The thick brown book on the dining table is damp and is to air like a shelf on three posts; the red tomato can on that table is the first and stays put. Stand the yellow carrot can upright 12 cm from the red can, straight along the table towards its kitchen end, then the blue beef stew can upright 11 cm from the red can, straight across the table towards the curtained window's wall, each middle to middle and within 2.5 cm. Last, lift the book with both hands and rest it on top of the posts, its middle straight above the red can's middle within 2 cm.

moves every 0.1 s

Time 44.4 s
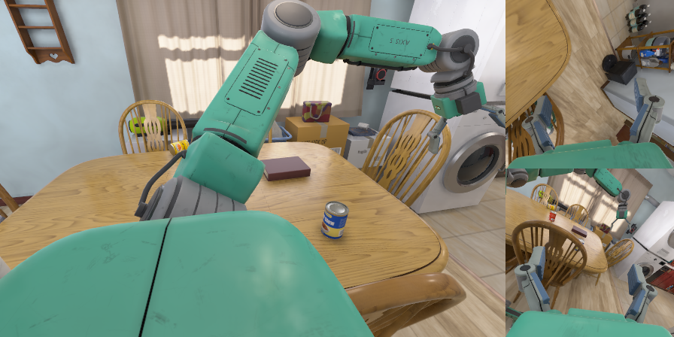C528 R589547230485507599595472516116e571491114 L628545373552585491583447485116e515494367 E580528

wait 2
E494502
E474509
E444520
E410533
E382544
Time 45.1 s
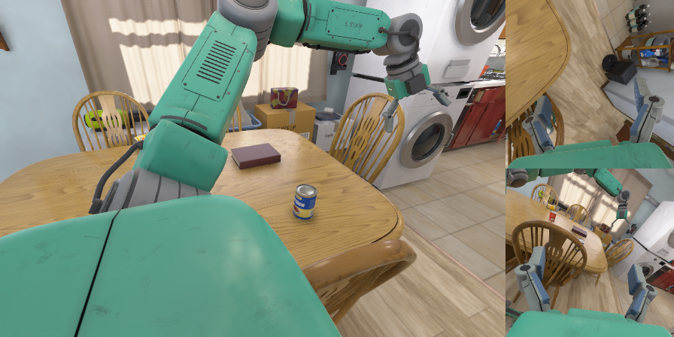C532 R587546247466507594590472534116e591490130 L598544395553585501585447501116e488492367 E569532

E364550
E359552
E368548
E391540
E424528
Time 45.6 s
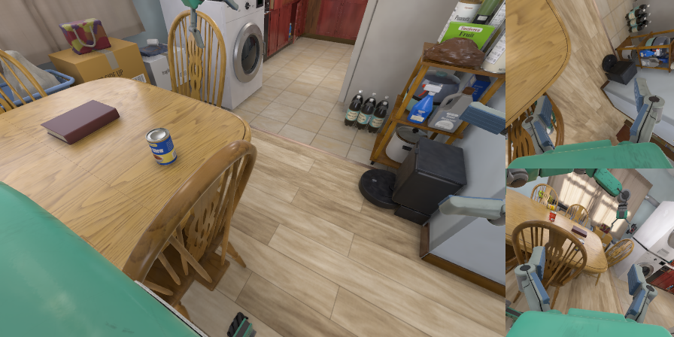C547 R555540301413507550546472584116e634485215 L466539420539585535564447556116e401487328 E528547

hold
hold
hold
hold
hold
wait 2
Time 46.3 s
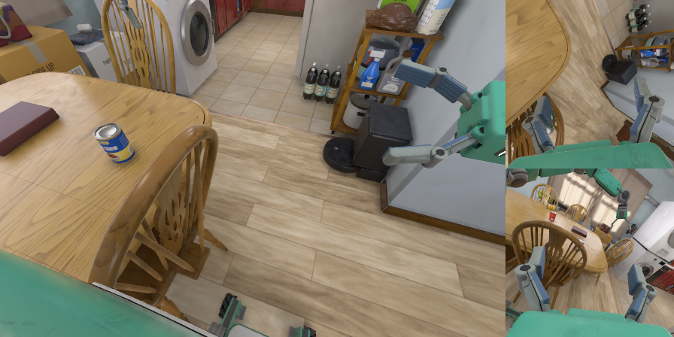C550 R544539309407507536533472590116e635484235 L439538414534585541555447565116e388486313 E520550

B499500500
B494500501
B487499503
B479498505
B471497507
